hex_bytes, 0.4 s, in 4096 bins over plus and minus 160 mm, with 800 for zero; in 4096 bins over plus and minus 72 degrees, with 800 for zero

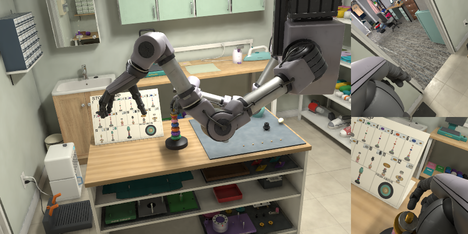R -61 700 1627, -34 93 -14, -27 5 96, 20, tips 15 22 108, 23 71 110, 5 43 74, -11 40 66, -27 37 59. L -183 366 892, 0 100 0, 98 0 -18, 96, tips 15 12 123, 26 -105 124, 5 -106 125, -16 -106 122, -40 -102 103. Base. Camera 901, -3 41 91, 100 8 0

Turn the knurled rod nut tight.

81F80A80CA1E7BD2C8CA7800800800800800800800800800800800800800800800800800800800800800000800800800800800800800800800800800800800800800800800800
